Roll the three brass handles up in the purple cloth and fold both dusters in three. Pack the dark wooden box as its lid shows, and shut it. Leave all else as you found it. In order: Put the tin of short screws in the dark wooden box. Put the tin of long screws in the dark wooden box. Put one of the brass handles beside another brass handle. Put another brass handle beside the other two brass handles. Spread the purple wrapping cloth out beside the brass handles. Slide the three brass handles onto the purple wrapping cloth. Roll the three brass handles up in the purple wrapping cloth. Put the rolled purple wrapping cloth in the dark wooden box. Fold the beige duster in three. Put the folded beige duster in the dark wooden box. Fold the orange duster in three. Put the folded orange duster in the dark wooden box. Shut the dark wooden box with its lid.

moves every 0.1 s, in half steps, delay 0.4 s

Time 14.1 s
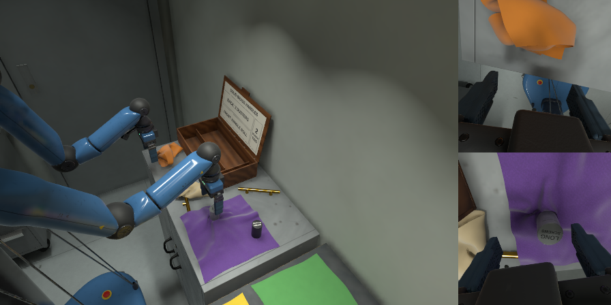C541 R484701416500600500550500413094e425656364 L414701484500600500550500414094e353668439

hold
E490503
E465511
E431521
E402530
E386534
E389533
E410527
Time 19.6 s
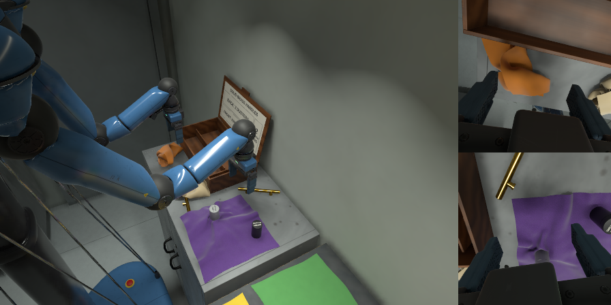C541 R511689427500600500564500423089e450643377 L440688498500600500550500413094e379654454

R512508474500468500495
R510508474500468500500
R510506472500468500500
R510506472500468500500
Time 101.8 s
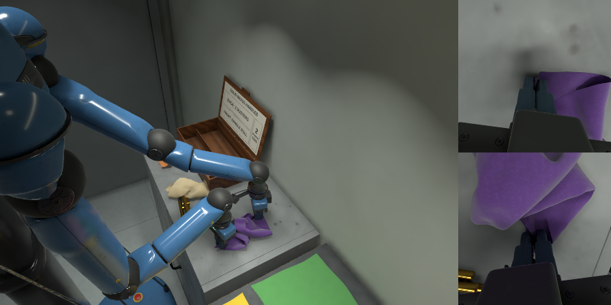C541 R493718384500600500565500424008e433671332 L527718414508600501512500401006e447635417

R524454495505484489500 L498452514503470488500
R529450494503484488500 L499450516503470488500
R530452496504482487500 L499454518503470488500
R532456499506482487500 L499458518503470488500
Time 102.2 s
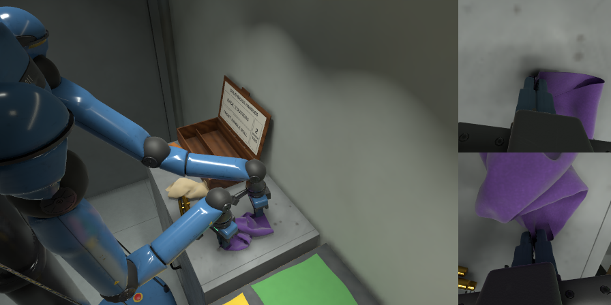C541 R497713384508600504574497433008e432671331 L527713416514599505532501405005e439643417

R530462498503482488500 L499462518499472489500
R529466500499482489500 L499466516496472491500
R530466503497482489500 L501468519495472490500
R532466503499482489500 L500468523495474488500
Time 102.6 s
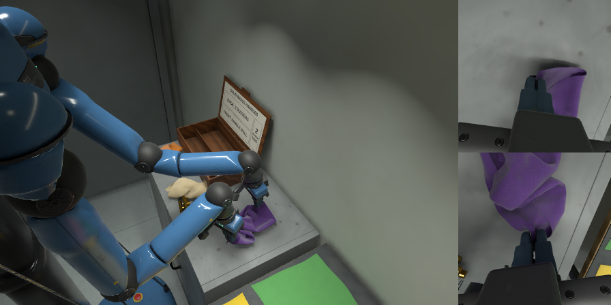C541 R503703383517598510582492443008e433671332 L527703420521597512553499415002e434648417

R532470503499480489500 L499470525495472488500
R534470504499480489500 L500470523495472490500
R536470504500482487500 L501468523495472490500
R536470506500482487500 L501470525495472488500
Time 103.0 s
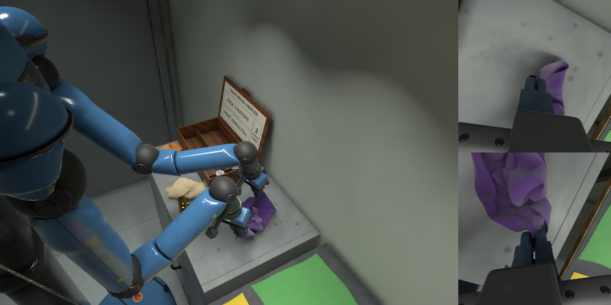C541 R510695383523597512588484455008e437671334 L527695424527595513569490429002e432651419

R535470508499480489500 L500472527495472488500
R536470511499480489500 L501472525495474490500
R536470513499482489500 L501470525495474490500
R535468515500482487500 L501468525497472489500
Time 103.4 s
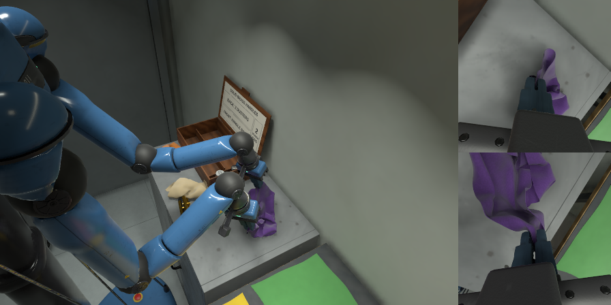C541 R518688384530594515592476469007e441670336 L527688429532593516582481446002e430652421

R535468515500482487500 L501470523497472489500
R533468516497482489500 L503470520495472490500
R532468518495480488500 L503468518493472490500
R532468520495480488500 L503468518491474487500
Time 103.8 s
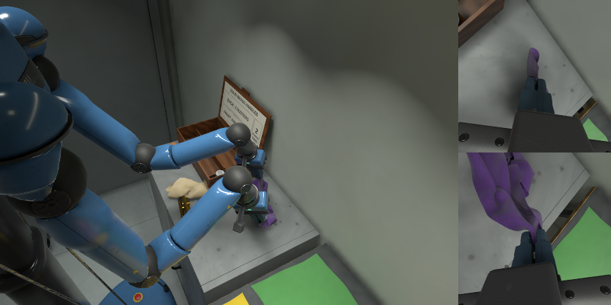C541 R527681387536591520593467485007e447669339 L527681436536591520590471467002e430652422

R532468520495482488500 L503468518491476487500
R532468520493480490500 L503468518491476487500
R534468518493480490500 L503468518491474487500
R536466519495482488500 L504466516489474486500
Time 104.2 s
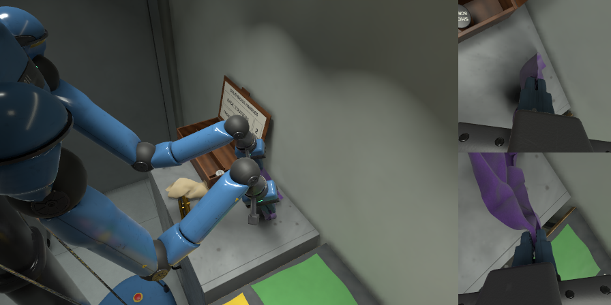C541 R534675391540589522591460498007e454666343 L528675439539589522592463486002e430652423

R536466521495482488500 L504466514489476486500
R534466520493480488500 L504466514491476487500
R534468520493480488500 L504468516491474487500
R535466523493480490500 L504466516491474487500
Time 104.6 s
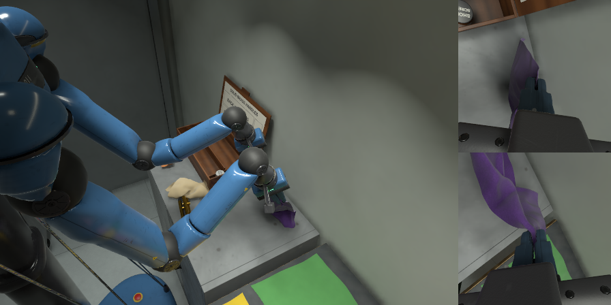C541 R542667395544587524587452514007e460663347 L529668443544587524588454507002e431651424

R537466523495480490495 L504466514491476487500
R536468521495482488500 L503470511491478489500
R521480513 L502482507493486494500
L501492502499494498500
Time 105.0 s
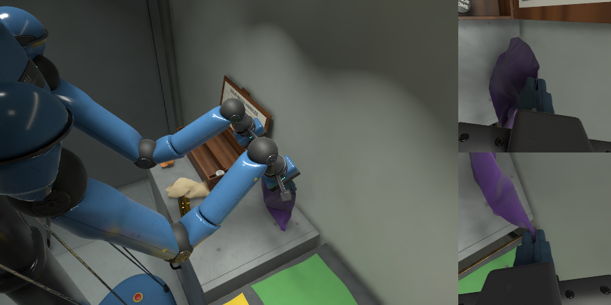C541 R550660400547584526579447530005e467659351 L530660447547584527580446527002e432650425

hold
hold
R498498499500498500500
hold
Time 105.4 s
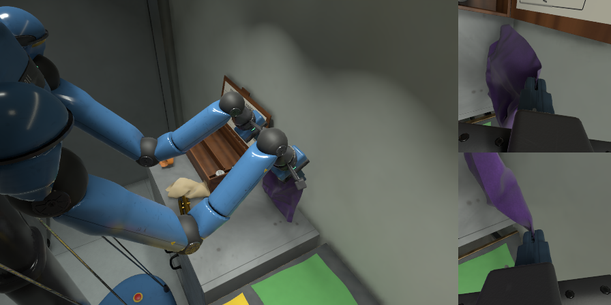C541 R555656403549583528574444537002e471656354 L530656448549583528573444538002e434649426

R500500500500500500500
hold
hold
hold
